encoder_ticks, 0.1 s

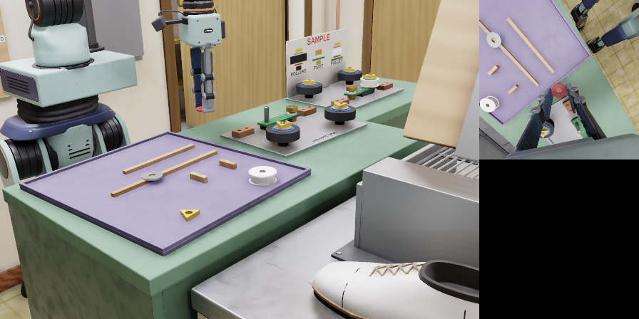R joints 4 22 21 118 -12 42 -45, 433 102 107, 0 0 -100, -94 35 0, 34. Torso joints 428. Base. Camera 1318 -659 417, -67 65 -36, 71 71 -4
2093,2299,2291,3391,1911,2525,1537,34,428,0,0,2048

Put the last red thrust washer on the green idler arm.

2012,2334,2279,3332,1913,2547,1672,28,428,0,0,2048
